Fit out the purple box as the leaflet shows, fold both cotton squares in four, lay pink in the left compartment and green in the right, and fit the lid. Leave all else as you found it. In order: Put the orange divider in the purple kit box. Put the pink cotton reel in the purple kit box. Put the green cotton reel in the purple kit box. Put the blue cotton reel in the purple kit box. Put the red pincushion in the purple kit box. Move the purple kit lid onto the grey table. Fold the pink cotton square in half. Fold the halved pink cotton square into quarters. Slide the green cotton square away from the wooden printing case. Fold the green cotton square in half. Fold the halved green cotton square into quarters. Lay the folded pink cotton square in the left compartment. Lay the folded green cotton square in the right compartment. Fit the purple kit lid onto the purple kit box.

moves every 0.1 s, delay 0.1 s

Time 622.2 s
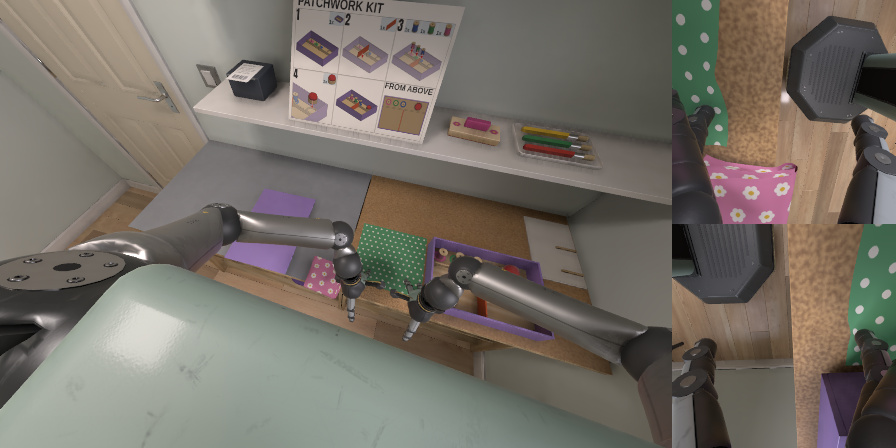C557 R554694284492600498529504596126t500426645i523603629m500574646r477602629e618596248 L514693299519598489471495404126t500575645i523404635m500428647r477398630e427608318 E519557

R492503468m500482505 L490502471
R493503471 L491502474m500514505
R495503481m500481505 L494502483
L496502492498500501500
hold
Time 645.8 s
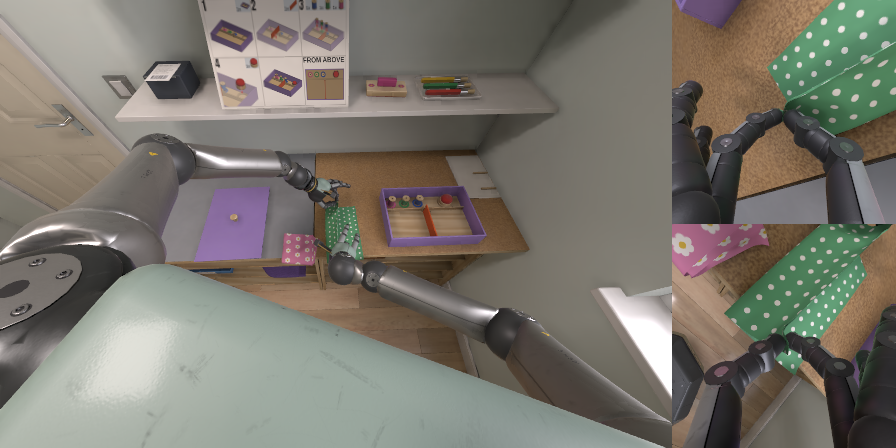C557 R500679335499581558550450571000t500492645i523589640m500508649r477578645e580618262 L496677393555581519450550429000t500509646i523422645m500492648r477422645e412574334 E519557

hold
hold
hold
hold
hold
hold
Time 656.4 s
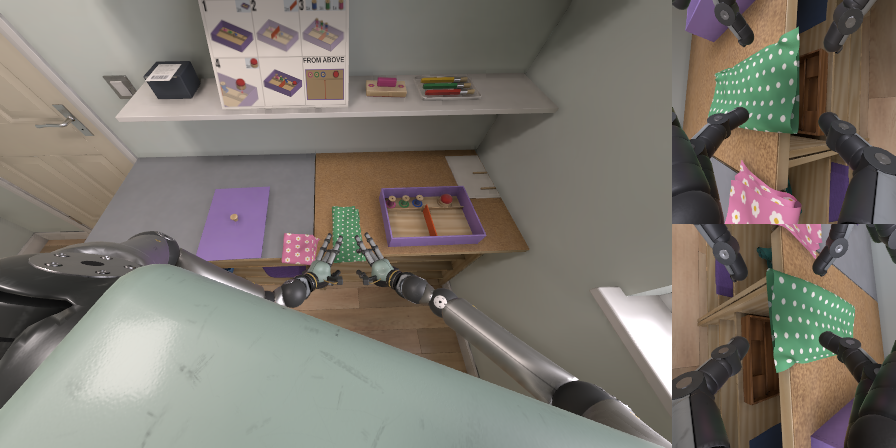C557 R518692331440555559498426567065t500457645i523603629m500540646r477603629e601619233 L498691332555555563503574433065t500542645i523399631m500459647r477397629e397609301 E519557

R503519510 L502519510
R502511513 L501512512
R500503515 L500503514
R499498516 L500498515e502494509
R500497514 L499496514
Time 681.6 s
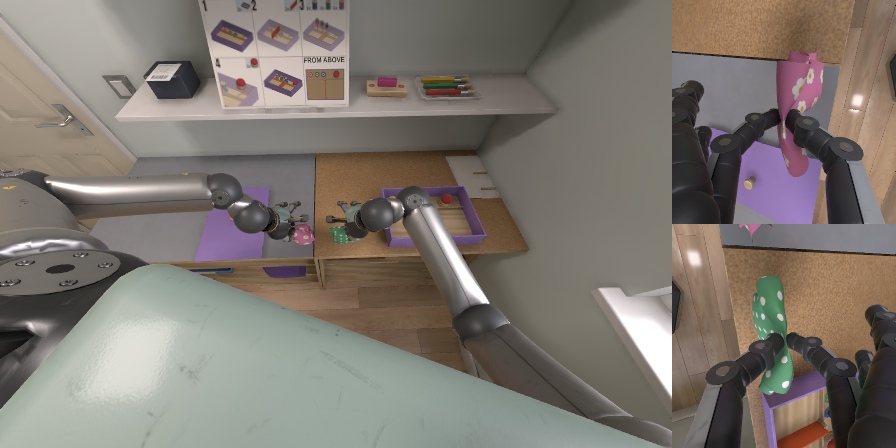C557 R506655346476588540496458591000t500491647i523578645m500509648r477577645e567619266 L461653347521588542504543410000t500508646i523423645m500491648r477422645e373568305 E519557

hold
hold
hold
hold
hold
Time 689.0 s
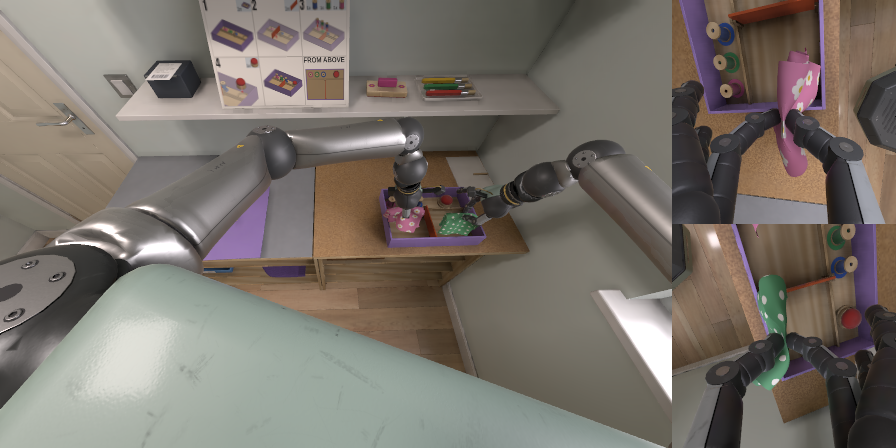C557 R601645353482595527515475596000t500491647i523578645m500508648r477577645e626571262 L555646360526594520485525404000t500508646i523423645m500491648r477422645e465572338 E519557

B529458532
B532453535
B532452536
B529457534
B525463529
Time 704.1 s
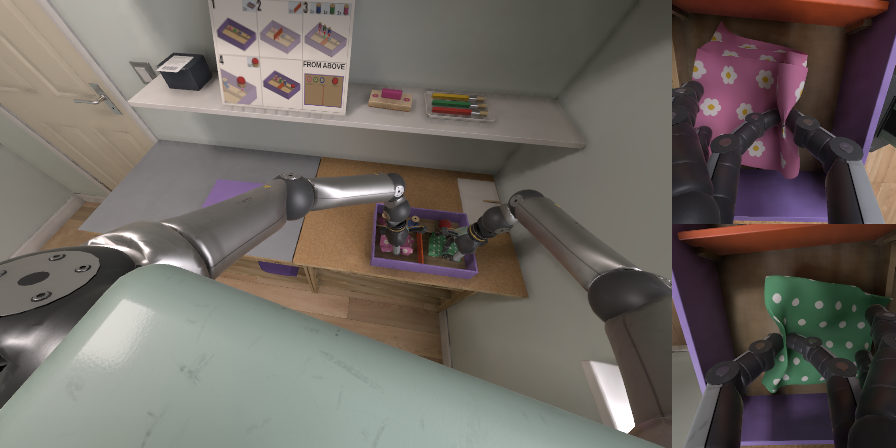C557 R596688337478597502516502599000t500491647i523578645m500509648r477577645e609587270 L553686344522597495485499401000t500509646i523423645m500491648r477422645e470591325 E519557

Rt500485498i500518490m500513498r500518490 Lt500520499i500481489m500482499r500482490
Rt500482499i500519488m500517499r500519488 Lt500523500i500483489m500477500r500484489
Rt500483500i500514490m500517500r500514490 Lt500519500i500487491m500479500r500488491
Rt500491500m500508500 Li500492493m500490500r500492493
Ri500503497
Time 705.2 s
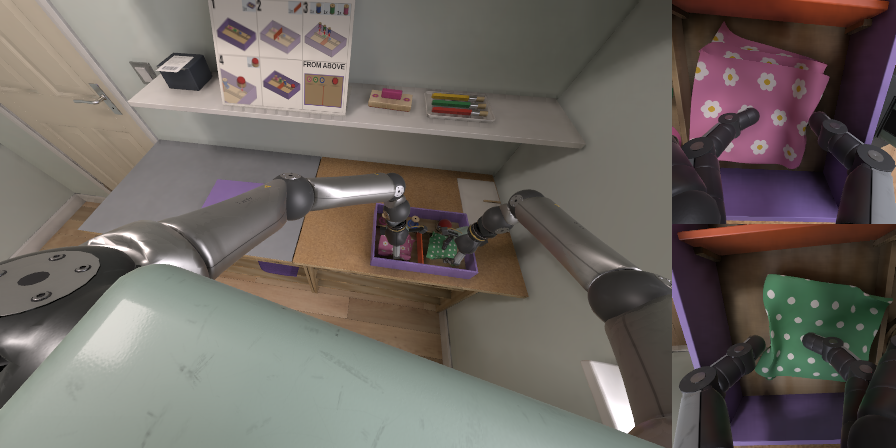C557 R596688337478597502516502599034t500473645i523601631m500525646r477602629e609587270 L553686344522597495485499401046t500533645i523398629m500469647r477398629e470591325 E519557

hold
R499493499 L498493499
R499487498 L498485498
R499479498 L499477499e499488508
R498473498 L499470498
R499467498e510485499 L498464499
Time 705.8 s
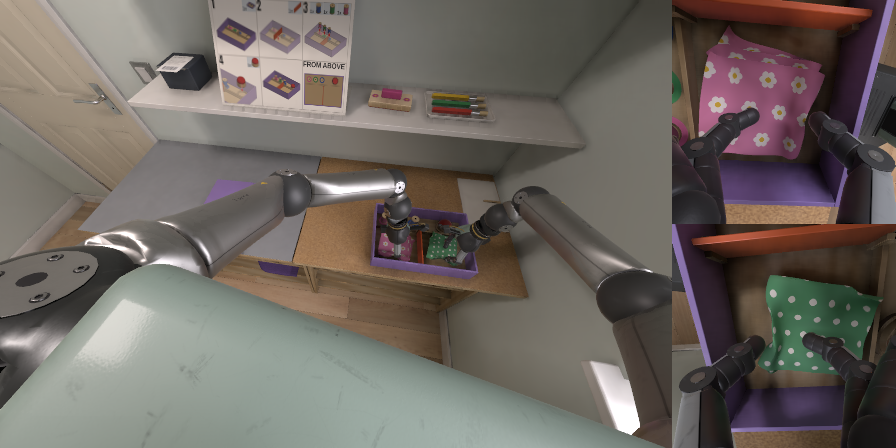C557 R597681337478597502516502599034t500473645i523601631m500525646r477602629e613584267 L553679343522597495484499401046t500533645i523398629m500469647r477398629e468587329 E519557

R499464498e512478500 L496462500
R502463499501500498500e514471500 L484468503500501502500
R508464497501500497500e514469499 L468477507502503504500
R515467495501500495500e512472499 L456488510503504505500
R520471495501500493500e511471496 L451496511503505505500e470488511
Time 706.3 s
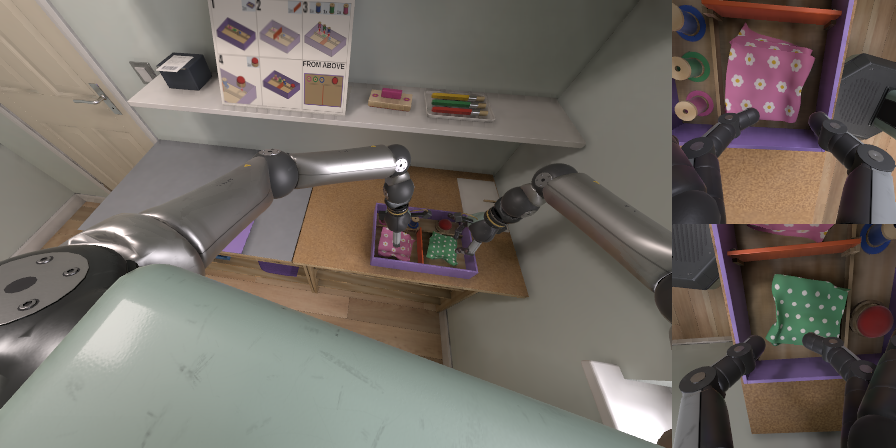C557 R599663337481598503516500599034t500473645i523601631m500525646r477602629e621569265 L544663346519598497482501402046t500533645i523398629m500469647r477398629e457580335 E519557

R523473494502500491500e511470495 L449501511503505506500e469486510
R524474494502500491500e509473494 L449502512503505506500e470483509
R525475494502500491500e508478493 L449502511503505506500e470484507
R525475494502501491500e507478493 L449501511503505505500e468489504
R523477494502501491500e505480494 L449501511503505505500e470488503
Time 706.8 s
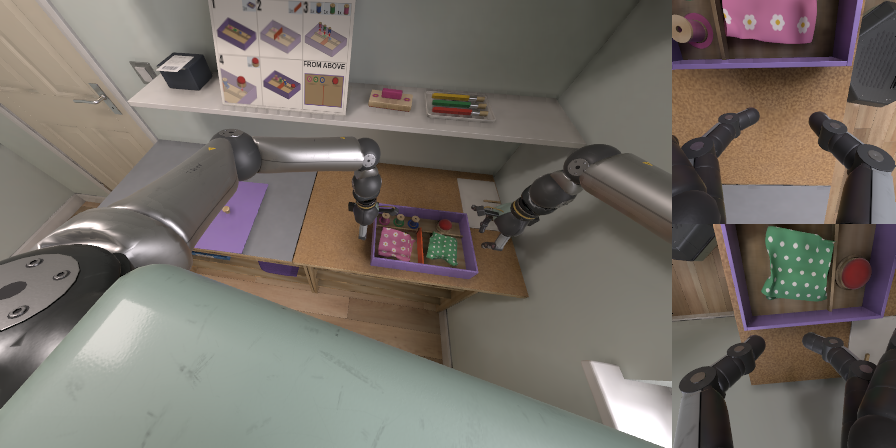C557 R613649334497600507515493599034t500473645i523601631m500525646r477602629e628555259 L517664353508600502473505404046t500533645i523398629m500469647r477398629e439573339 E519557

R520479495502500492500e504482495 L448501512503504506500e473482503
R513486496501500494500e502489498 L449501512503504506500e474485501
Re499496503 L449502511503505506500
L449502511503505506500
L449502511503505505500
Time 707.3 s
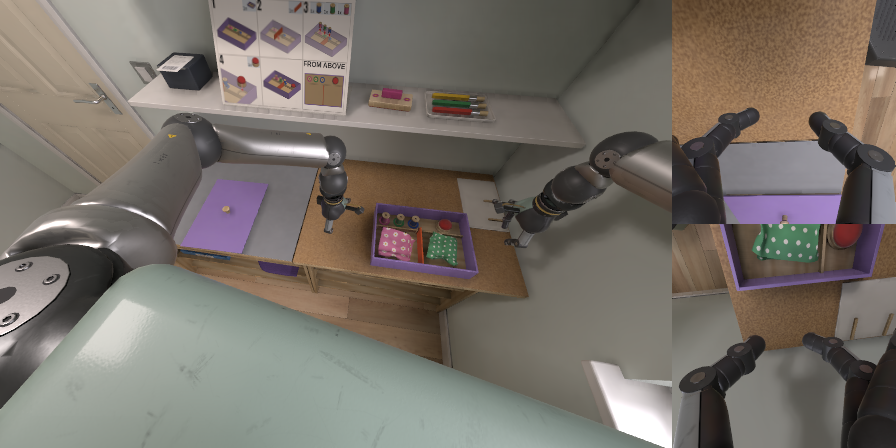C557 R621641333507599509515490598034t500473645i523601631m500525646r477602629e629549257 L489665360498600508464507407046t500533645i523398629m500469647r477398629e422566339 E519557

L449501512504505505500
L449502510504505506500e475492493
L448501511504504506500
L450501511503504505500
L450502510503505506500
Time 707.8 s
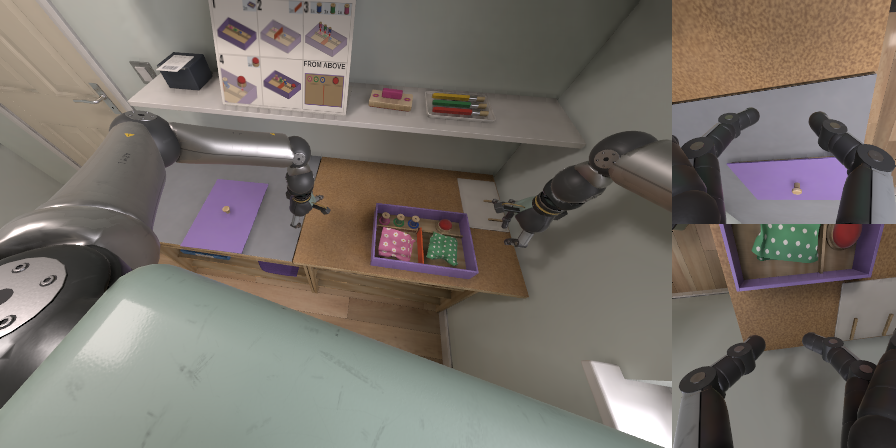C557 R621642333507599509515490598034t500473645i523601631m500525646r477602629e629549257 L462667367490598516455509411046t500533645i523398629m500469647r477398629e405563334 E519557

L449502511503505506500
L449502511504505506500
L449502511504505506500
L450502510504505505500
L449501510504504505500
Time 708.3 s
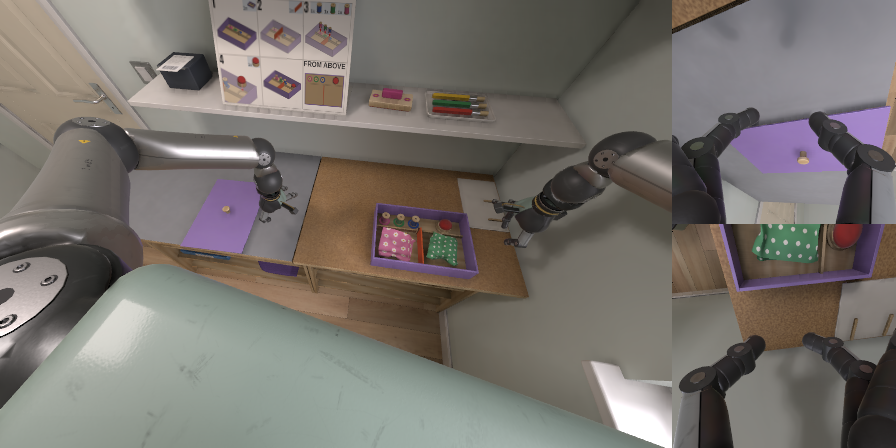C557 R621642333507599509515490598034t500473645i523601631m500525646r477602629e630549257 L434668374481595523445509417046t500533645i523398629m500469647r477398629e390561325 E519557

L450501510504504506500
L450501511503505506500
R500499499 L449502511503505505500
L450502510504505505500e484495485
L451503510504505506500
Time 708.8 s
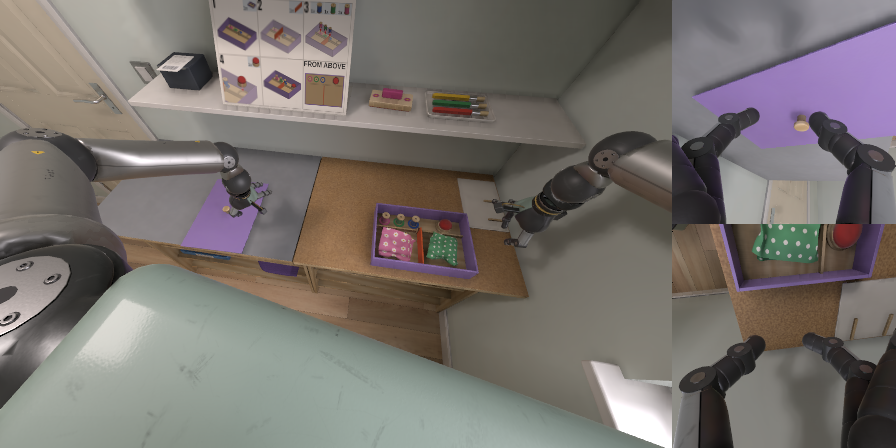C557 R621642333507599509515490598034t500473645i523601631m500525646r477602629e630549257 L406670381474591531438509422046t500533645i523398629m500469647r477398629e378559316 E519557

L452504512504505506500
L462511511503504505500
L476518510503503504500
L491515508502502503500
L498506503
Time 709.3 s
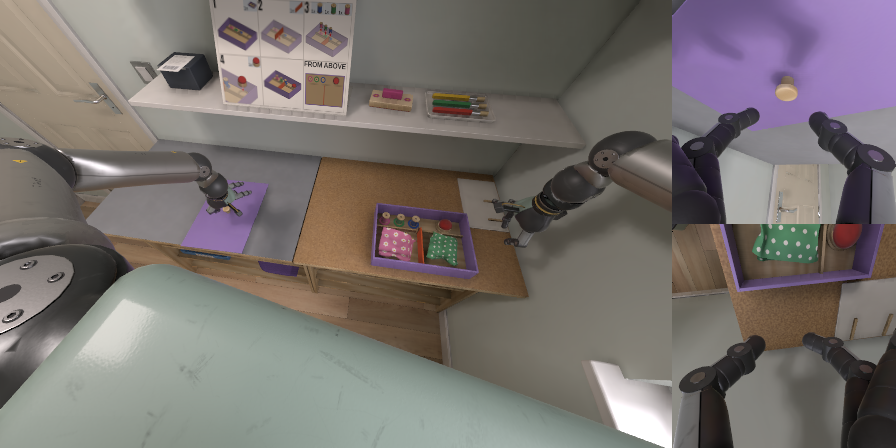C557 R621641333507599509515490598034t500473645i523601631m500525646r477602629e630549258 L387675387469587538432507427046t500533645i523398629m500469647r477398629e377561313 E519557

L501500500
hold
hold
L500499498
L501499498
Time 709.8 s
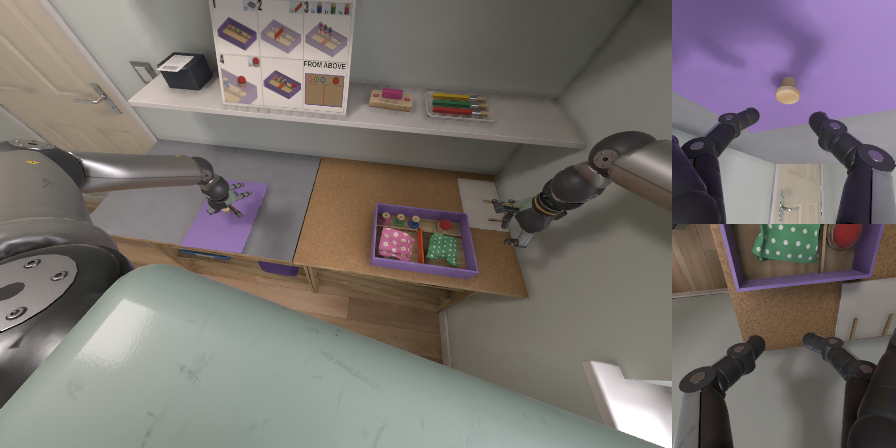C557 R621641333507599509515490598034t500473645i523601631m500525646r477602629e630549257 L386677388468586539431507428046t500533645i523398629m500469647r477398629e377562314 E519557

L502499498
hold
hold
hold
L497507501
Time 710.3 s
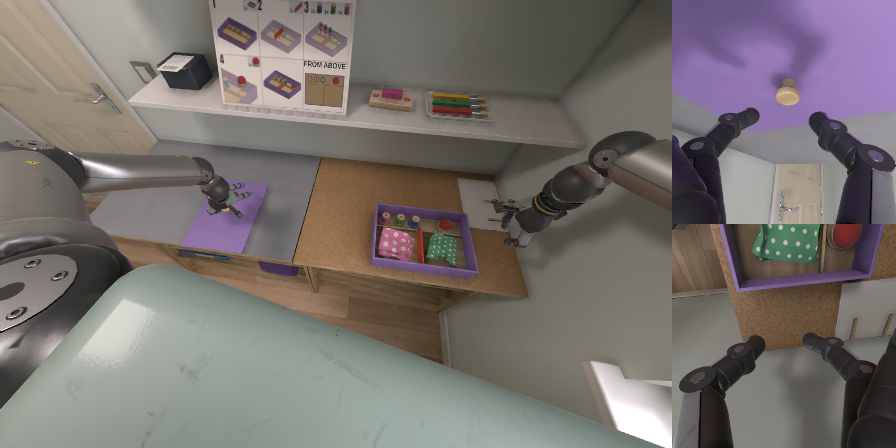C557 R621642333507599509515490598034t500473645i523601631m500525646r477602629e630549257 L387677388468586539431506428046t500533645i523398629m500469647r477398629e377562314 E519557

L494516503
L494519503
L495518504
L495516504e513509510
L496514504
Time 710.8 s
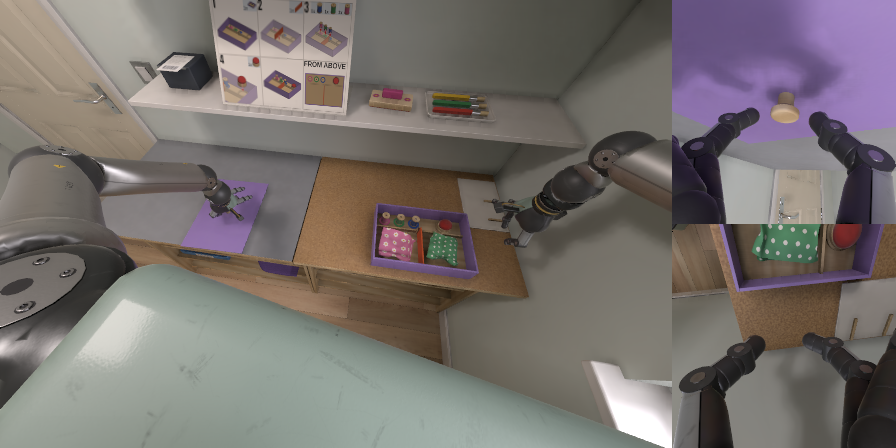C557 R621642333507599509515490598034t500473645i523601631m500525646r477602629e630549257 L384687390468587538431506428046t500533645i523398629m500469647r477398629e382567317 E519557

L498507503
hold
hold
hold
L500499499
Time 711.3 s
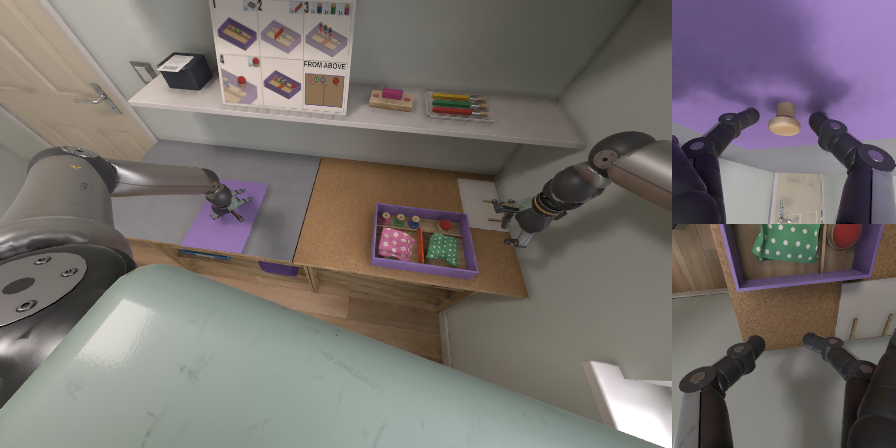C557 R621642333507599509515490598034t500473645i523601631m500525646r477602629e630549257 L383690391468587538431507428046t500533645i523398629m500469647r477398629e384568318 E519557

hold
Lt500497500m500504500
Lt500493500m500507500
Lt500490500m500510500
Lt500488500m500511500
Lt500488500m500512500
Lt500489500m500506500
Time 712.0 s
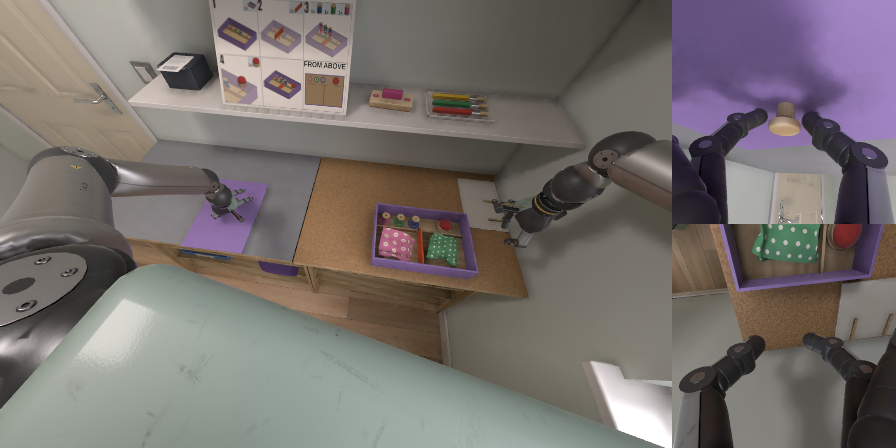C557 R621642333507599509515490598034t500473645i523601631m500525646r477602629e630549257 L383690391468587538431507428025t500523645i523398629m500480647r477398629e384568318 E519557

Lt500496499m500507498
Lt500489495i500502502m500522490r500503503
Lt500481490i500505504m500534480r500505504
Lt500479489i500506505m500534480r500506505
Lt500477489i500506505m500536479r500506505
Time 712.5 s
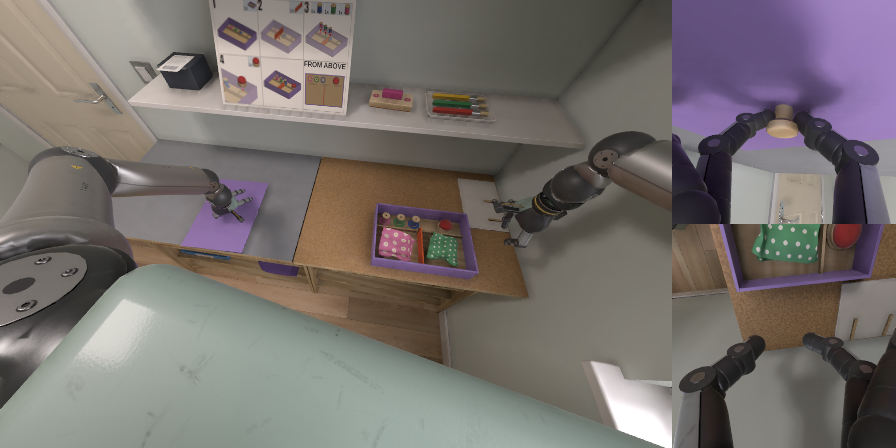C557 R621642333507599509515490598034t500473645i523601631m500525646r477602629e630549257 L383690391468587538431506428014t500517644i523401631m500486646r477401632e384568318 E519557

Li500506505m500536479r500506505
Li500507505r500507505
Li500507504r500507504
Li500507504r500507504
Li500507504r500507504
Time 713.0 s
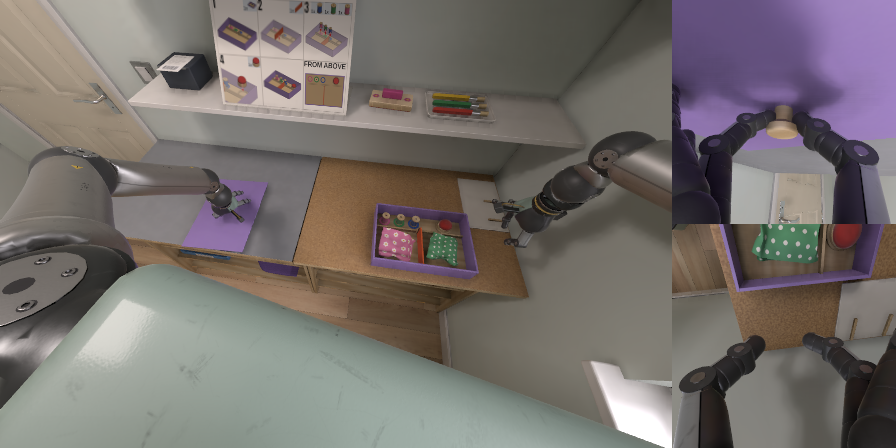C557 R621642333507599509515490598034t500473645i523601631m500525646r477602629e630549257 L383690391468587538431506428013t500517643i523411639m500486646r477411639e384568318 E519557

Li500506504r500507504
Li500506503r500507504
Lt500483493i500507504m500529485r500507503
Lt500485494i500507504m500526487
Lm500527487
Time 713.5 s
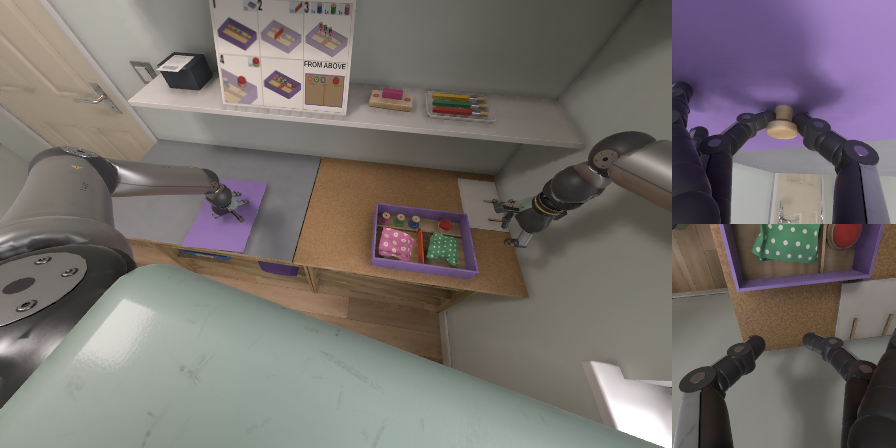C557 R621642333507599509515490598034t500473645i523601631m500525646r477602629e630549257 L383690391468587538431506428013t500517643i523416642m500486646r477420644e384568318 E519557

Li500505503
L503491498
L507480498i500503501m500527486
L510471498
L511467496t500484494i500502501m500528485
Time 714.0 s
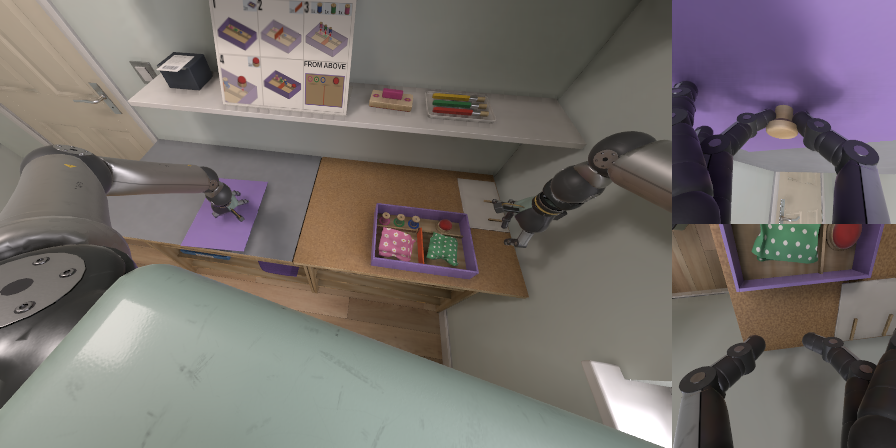C557 R621642333507599509515490598034t500473645i523601631m500525646r477602629e630549257 L385685391468587539431507428014t500517644i523419644m500485647r477423645e381565316 E519557

L514468496500501500500t500481492i500504502m500532482
L520470496500502500500t500479490m500535479
L529474494500505500500t500478490i500503501m500536478
L537481492500508500500
L543490491500510501500t500479490i500504501m500535479e507496509
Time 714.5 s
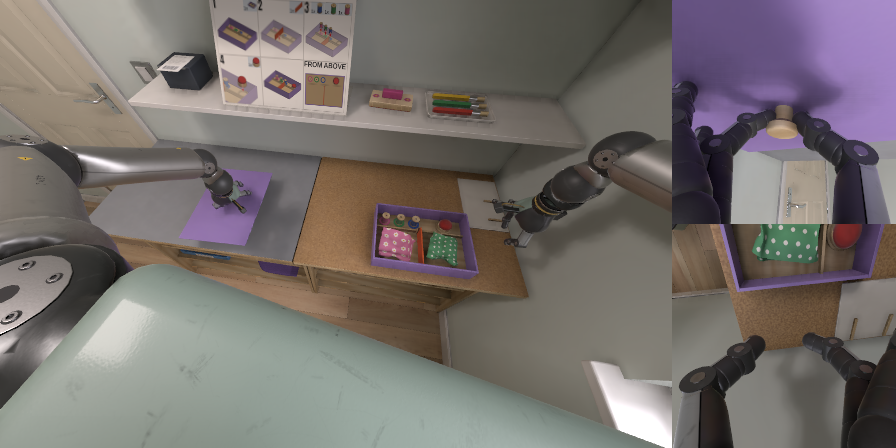C557 R621642333507599509515490598034t500473645i523601631m500525646r477602629e630549257 L396670389470587540427507432013t500517644i523419643m500486646r477423645e377559314 E519557

L548495490500511500500i500504502
L549497490500511500500
L549499489500512500500
L549499490500512500500
L549499490500512500500e519504516
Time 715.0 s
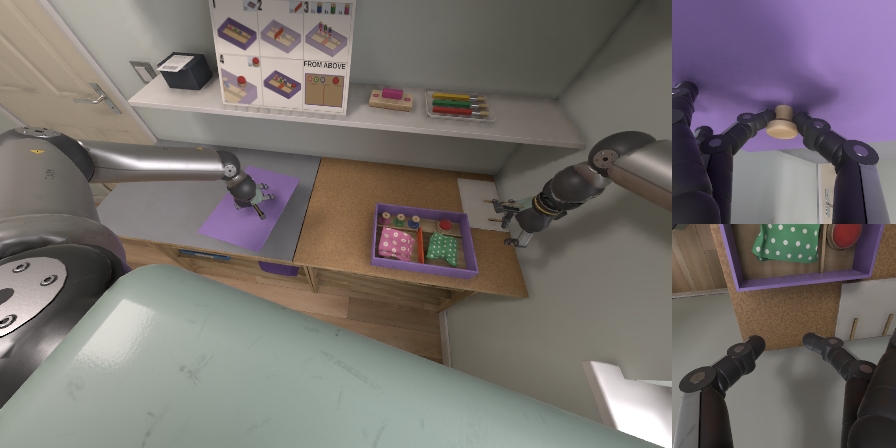C557 R621642333507599509515490598034t500473645i523601631m500525646r477602629e630549257 L422668383479586546414506449013t500517644i523419644m500486646r477423645e383560320 E519557

L548498490500512500500e521502517
L549498490500512500500e522503517
L548499490500512500500e523505516
L549499489500512500500e523507515
L549498489500512500500e526506515
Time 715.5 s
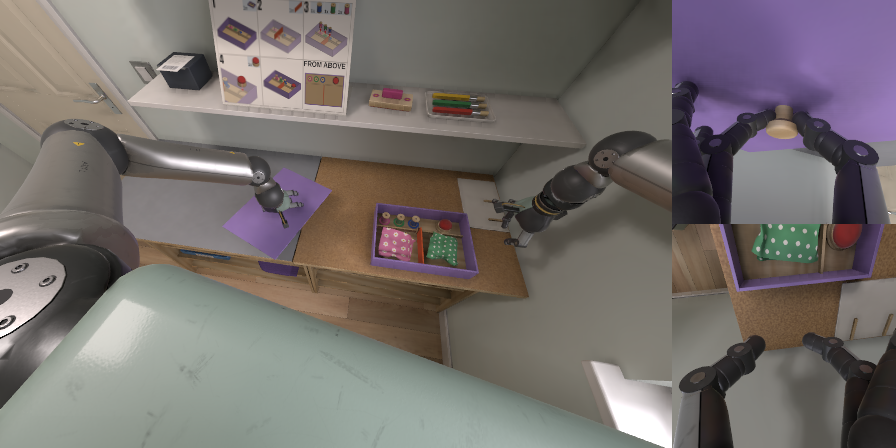C557 R621641333507599509515490598034t500473645i523601631m500525646r477602629e630549257 L449668378490586549405506470013t500517644i523419644m500486646r477423645e395562328 E519557

L549498489500512499500e528505514
L548499490500512499500t500480491m500534479e529504514
L548499490500513500500
L548498491500513500500
L549498490500512500500
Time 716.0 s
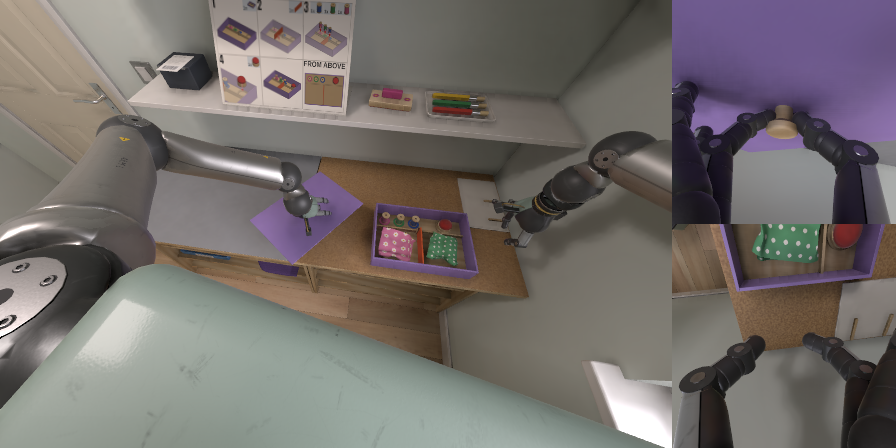C557 R621642333507599509515490598034t500473645i523601631m500525646r477602629e629549257 L475668373502586550400506493013t500517644i523419644m500486646r477423645e410565335 E519557

L549498489500512499500e535503510
L548498490500512499500
L548498491500512500500
L548499489500512500500
L547498490500512500500e536503504
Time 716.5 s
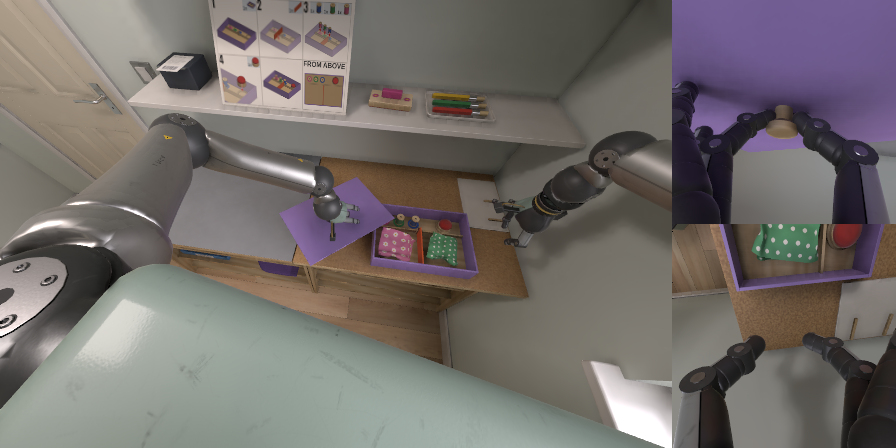C557 R621642333507599509515490598034t500473645i523601631m500525646r477602629e629549257 L502668368513587548401506516013t500517644i523419644m500486646r477423645e428568340 E519557

L547498490500512499500e535501503
L547498490500512499500e535502501
L547498490500512499500e535504499
L547498491500512500500e535503498
L548498490500512500500e537501497
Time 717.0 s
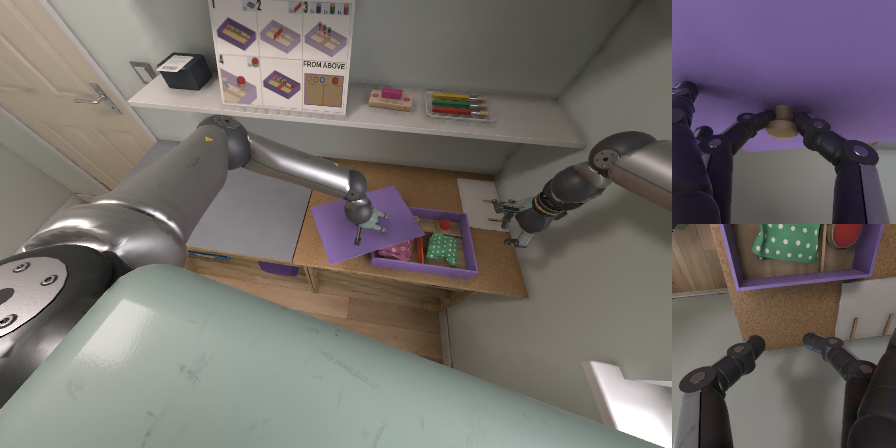C557 R621642333507599509515490598034t500473645i523601631m500525646r477602629e629549257 L529668363524587544408506538013t500517644i523419644m500486646r477423645e447569340 E519557

L547498490500512499500e536501495
L547498491500512499500e536503493
L547498490500512499500e537503491
L546498490500512499500e538503489
L546498491501512499500e538503487
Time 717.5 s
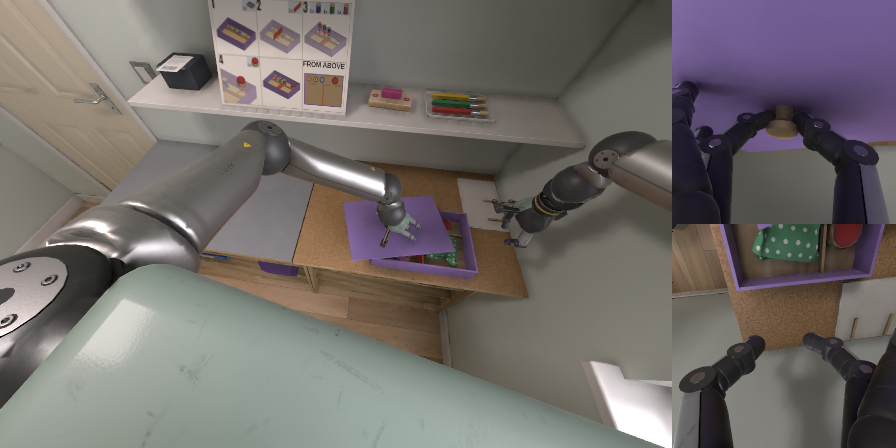C557 R621642333507599509515490598034t500473645i523601631m500525646r477602629e629549257 L553668358532587538417506556013t500517644i523419644m500486646r477423645e462570337 E519557

L542499491501510500500e536504485
L536501492500506499500e534506484
L528503493
L517503495
L506500497500500500500
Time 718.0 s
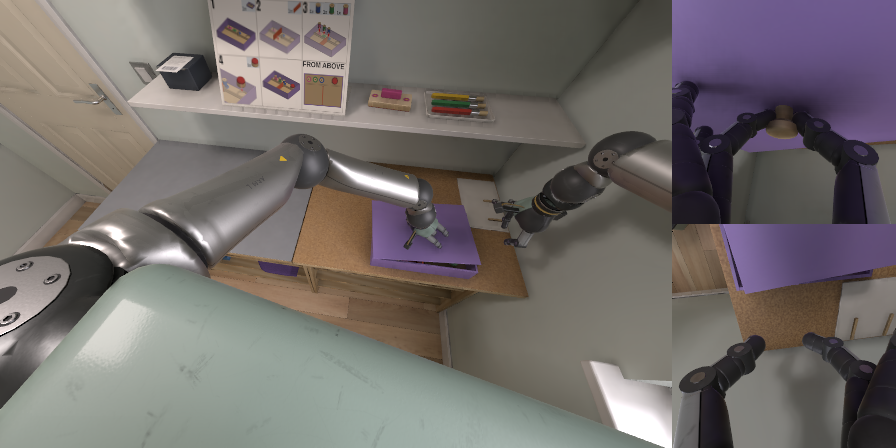C557 R621642333507599509515490598034t500473645i523601631m500525646r477602629e629549257 L576670354538586533426507567013t500517644i523419644m500486646r477423645e481572329 E519557

hold
hold
hold
hold
hold
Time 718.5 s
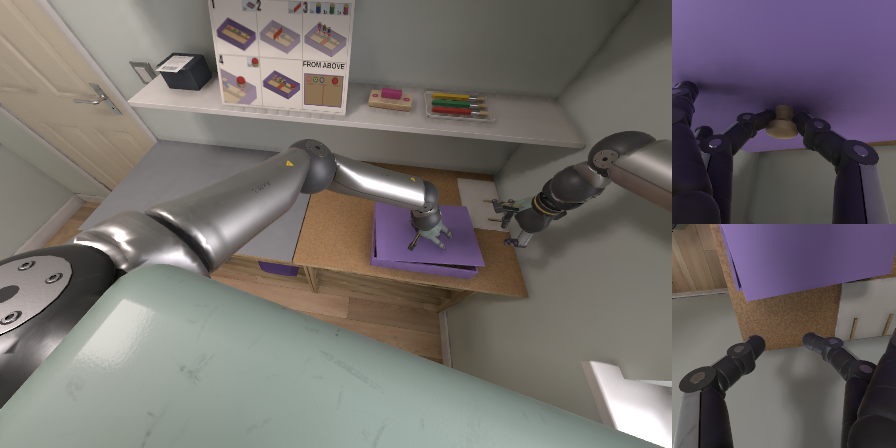C557 R621642333507599509515490598034t500473645i523601631m500525646r477602629e629549257 L577670353538586533426506567013t500517644i523419644m500486646r477423645e482572328 E519557

L498498500
hold
hold
Lm500535478
hold
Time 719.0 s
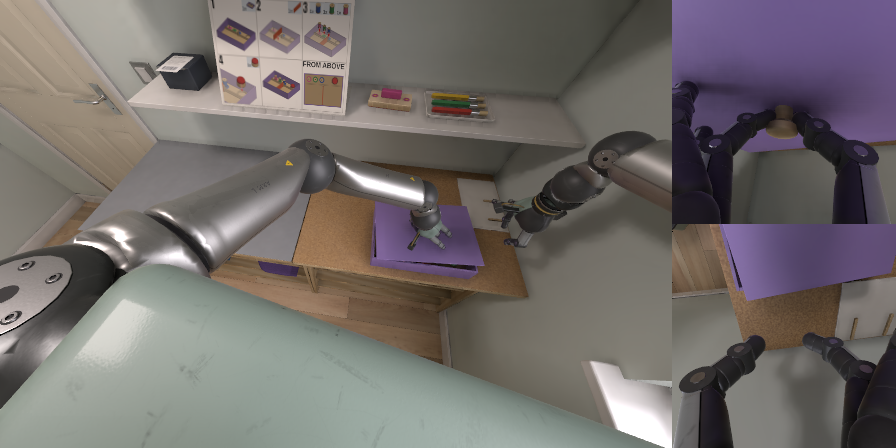C557 R621642333507599509515490598034t500473645i523601631m500525646r477602629e629549257 L577670354538586533426506567013t500517644i523419644m500486646r477423645e481572328 E519557

hold
L498499499500503500500
L497501499501505500500
L497502499501505499500
L497502498500505499500
hold
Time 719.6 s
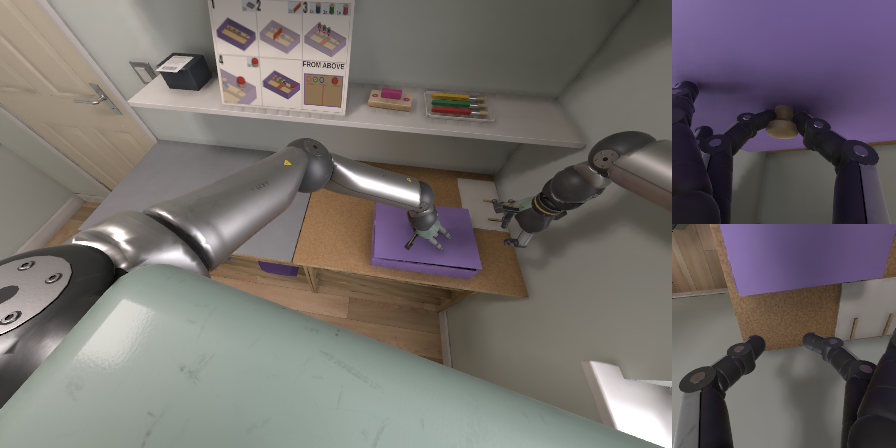C557 R621642333507599509515490598034t500473645i523601631m500525646r477602629e629549257 L576671353541586531431506573013t500517644i523419644m500486646r477423645e480573329 E519557

L498499499500501500500
hold
hold
L498499499
hold
L497499500
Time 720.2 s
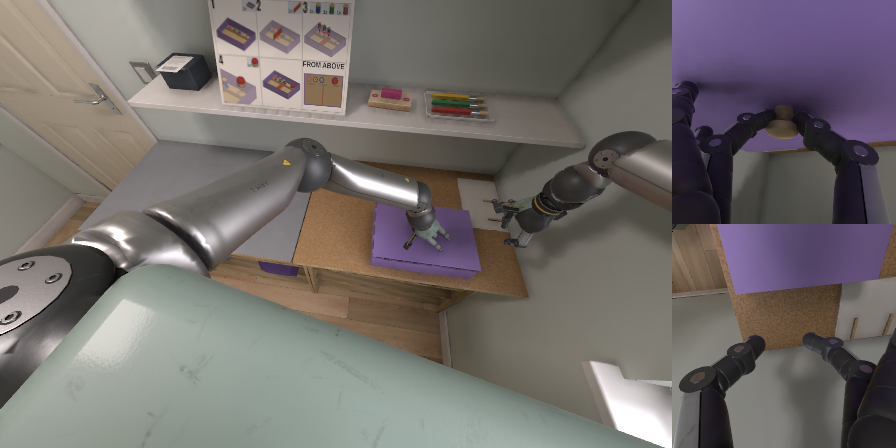C557 R621642333507599509515490598034t500473645i523601631m500525646r477602629e629549257 L576672353541586530432506573013t500517644i523419644m500486646r477423645e480573329 E519557

L498499500
L498501499
L499503499
L499504499
L499505499
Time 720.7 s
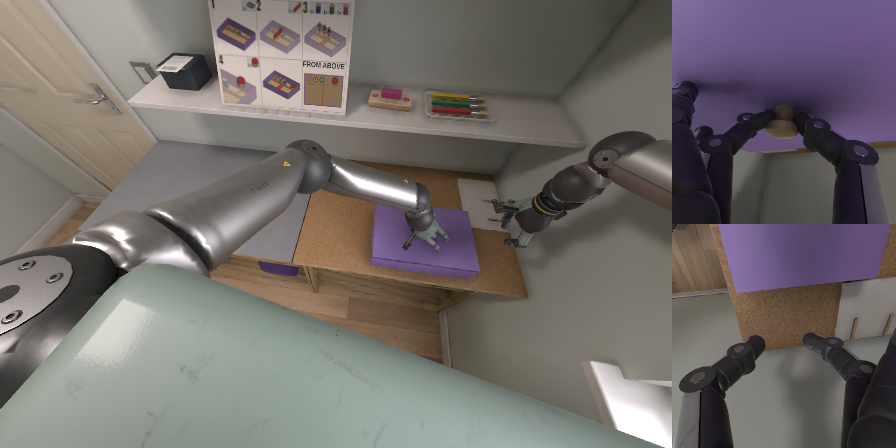C557 R621642333507599509515490598034t500473645i523601631m500525646r477602629e629549257 L576673354541586530432506573013t500517644i523419644m500486646r477423645e480574329 E519557

L498505499
L498505499
L498505500499500500500t500481492m500536477
hold
hold
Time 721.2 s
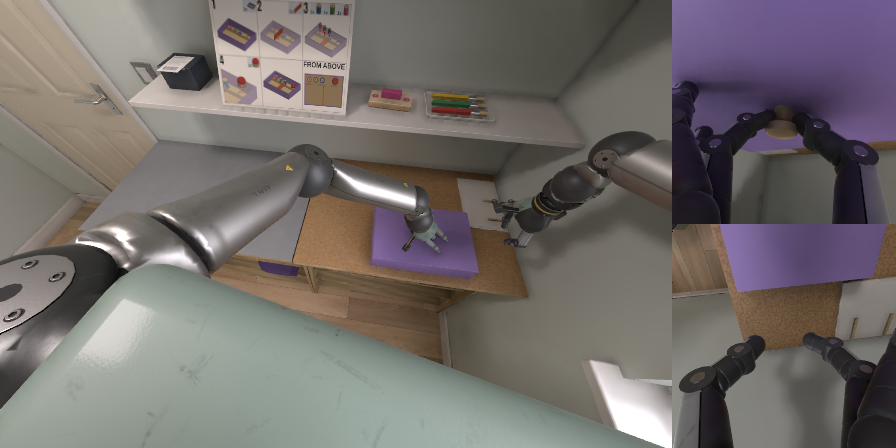C557 R621642333507599509515490598034t500473645i523601631m500525646r477602629e629549258 L577675354541586530432507573013t500516643i523420644m500486646r477423645e481575329 E519557

hold
L498503500t500490497i500501501m500520491
Lt500499500i500500501m500501500
Lt500501500i500501500m500499500
Li500499499
Lt500502500i500499499m500501499
Lt500503501m500500499r500498499
Lt500508501i500499499m500496499r500497499
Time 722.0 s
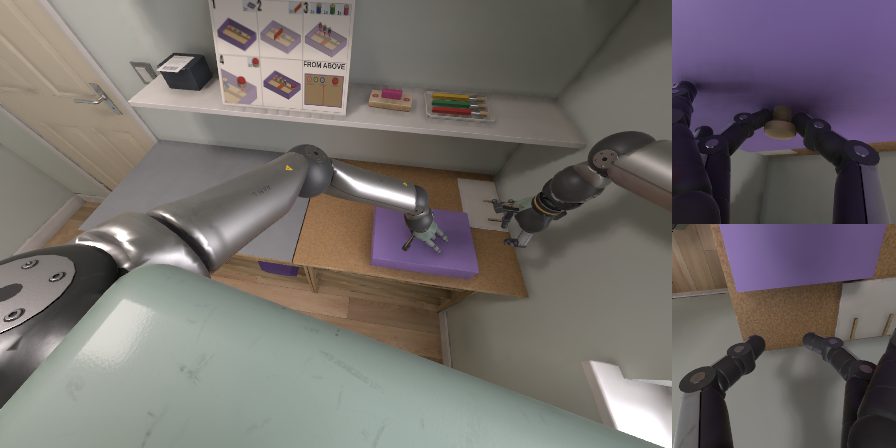C557 R621642333507599509515490598034t500473645i523601631m500525646r477602629e629549258 L576675354541586530432507573016t500516642i523417643m500482647r477423645e480575328 E519557

Lt500515502i500491495m500490499r500486493
Lt500522503i500488492m500487500r500483491
Lt500528502i500482487m500488500r500484490
Lt500528502i500488491r500489492
Lt500525501i500492494r500495496
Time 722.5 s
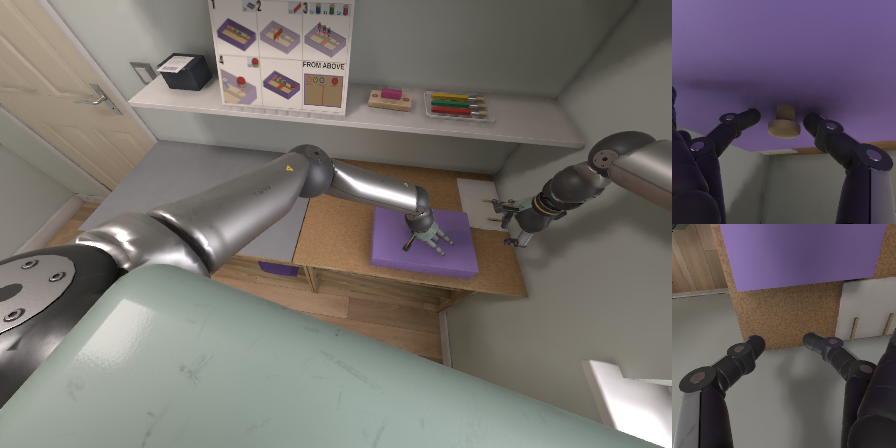C557 R621642333507599509515490598034t500473645i523601631m500525646r477602629e629549258 L577675354541586530432506573048t500534643i523401632m500468646r477404635e481575329 E519557

Lt500519500
Lt500514500r500496496
Lt500510501
Lt500506501r500497497
Lt500504502
Lt500501502
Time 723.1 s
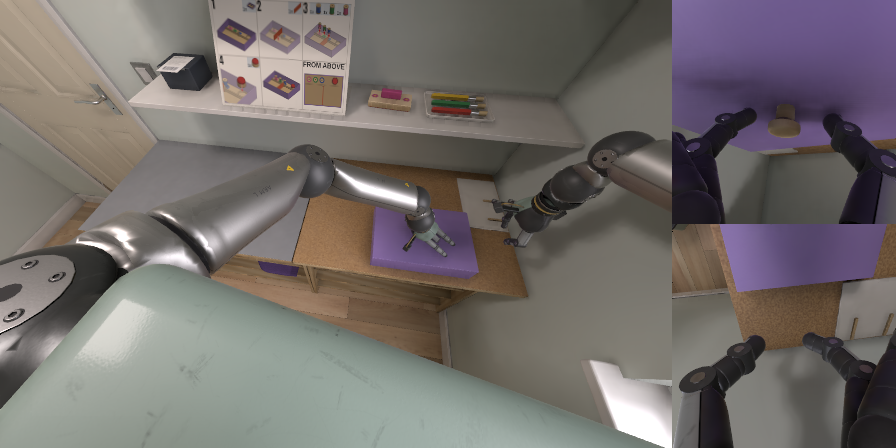C557 R621642333507599509515490598034t500473645i523601631m500525646r477602629e629549258 L577675354540586531432505573061t500546644i523398629m500467646r477401632e481575328 E519557

Lt500500502
Lt500498501
Lt500497501
Lt500497501
Lt500496501
Lt500495500
Lt500495500r500496496
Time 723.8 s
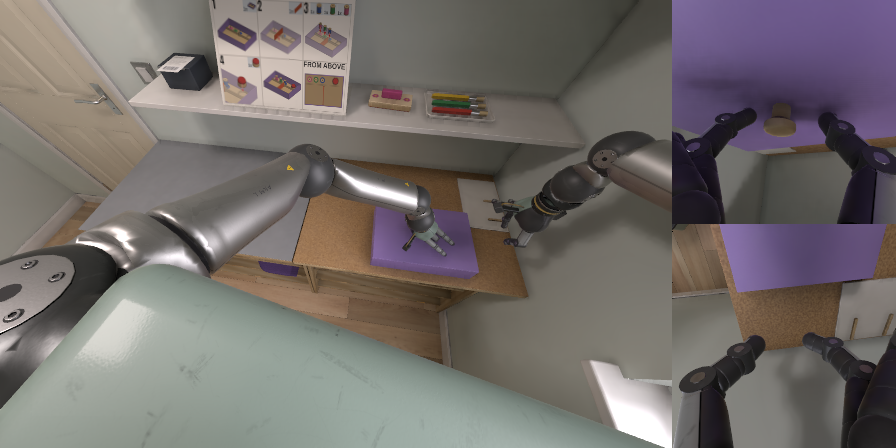C557 R621642333507599509515490598034t500473645i523601631m500525646r477602629e629549258 L576675355540586532432505573057t500541646i523398629m500467646r477401632e481575328 E519557

Lt500494500
Lt500494500
Lt500494500
Lt500493500
Lt500493500
Lt500492499
hold
Lt500492499
hold
Lt500493500
Lt500493500
Lt500493500
Lt500493500
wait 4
L500496496t500495500
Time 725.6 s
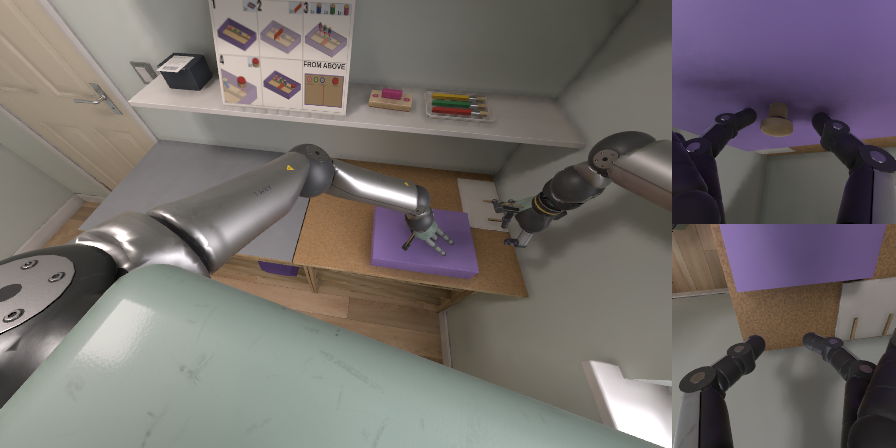C557 R621642333507599509515490598034t500473645i523601631m500525646r477602629e629549258 L576675355540586532432504573051t500536645i523398629m500467646r477401632e481575328 E519557

L500481496
L499465497500500499500t500499500
L497457494502500499500t500503500e494474511
L497456488506500499500t500503500
L496457482510500498500
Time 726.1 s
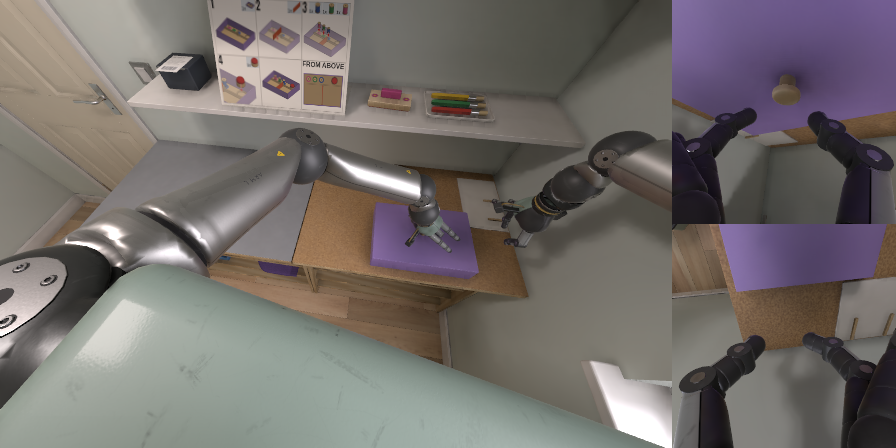C557 R621642333507599509515490598034t500473645i523601631m500525646r477602629e629549257 L576663352541586532432505573048t500532645i523398629m500467646r477401632e478567332 E519557

L497462479511500498500
L497468481511500499500
L498478486508500499500
L498489493
hold
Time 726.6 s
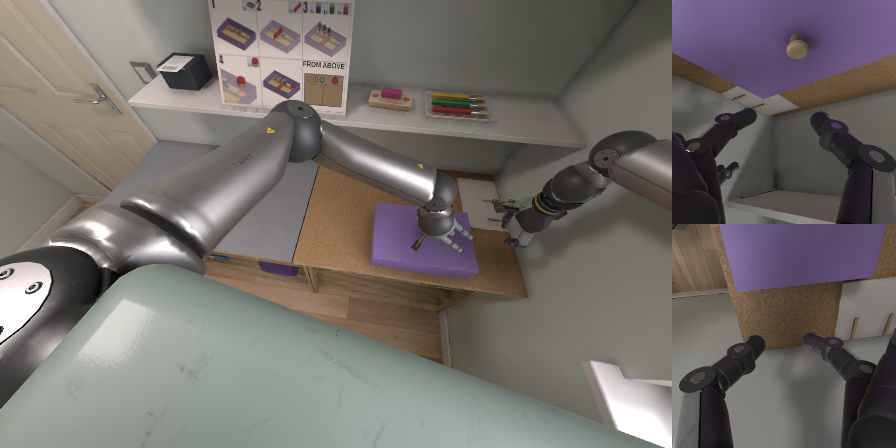C557 R621642333507599509515490598034t500473645i523601631m500525646r477602629e629549257 L575644344544577547432494573050t500534645i523398629m500467646r477401632e477558334 E519557

hold
hold
hold
hold
L499500498
Le502498500
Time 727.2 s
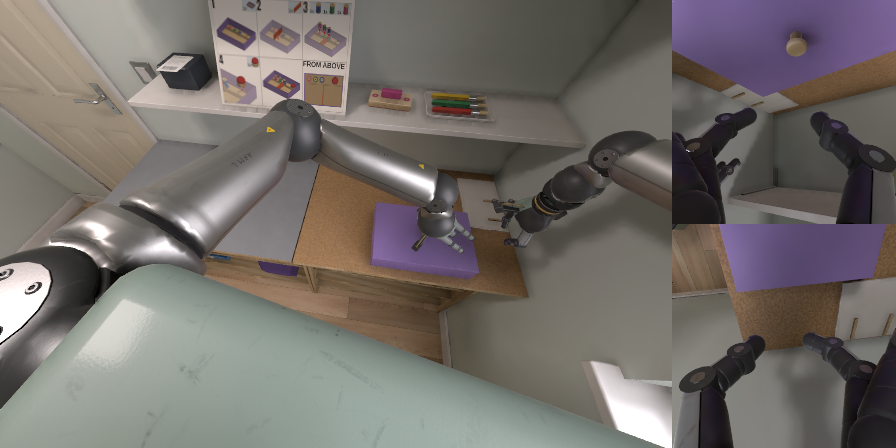C557 R621642333507599509515490598034t500473645i523601631m500525646r477602629e629549257 L575644344543577547432494573050t500534645i523398629m500467646r477401632e477558334 E519557

hold
hold
hold
hold
hold
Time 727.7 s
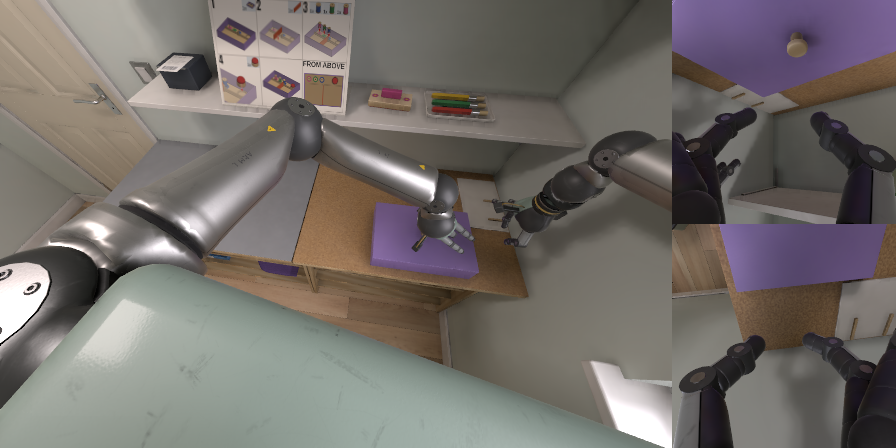C557 R621642333507599509515490598034t500473645i523601631m500525646r477602629e629549257 L575644343543577547432494573050t500534645i523398629m500467646r477401632e477557334 E519557

hold
hold
hold
hold
hold
